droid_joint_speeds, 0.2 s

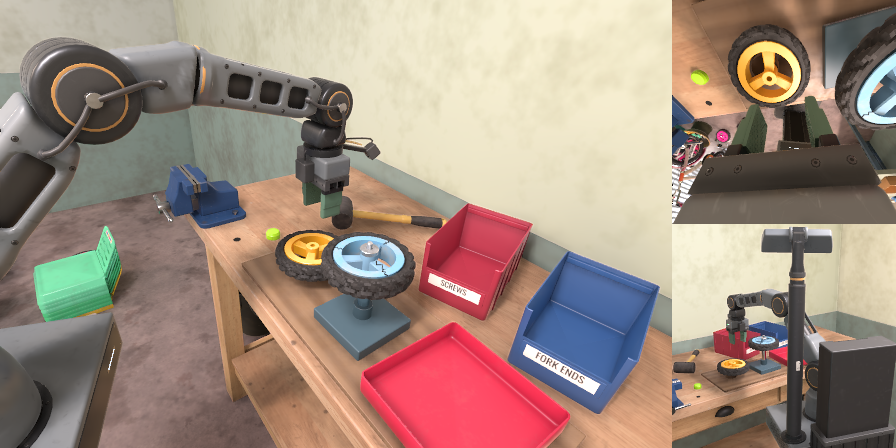R joints -24 36 68 0 76 5, 563 223 193, 0 0 -100, 32 -95 0, 49. Torso joints 513. Camera 390 -392 519, 27 82 -50, 96 -29 5

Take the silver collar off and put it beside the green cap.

[0.42, -0.08, -0.11, 0.00, 0.19, -0.42, 0.48, 0.000]
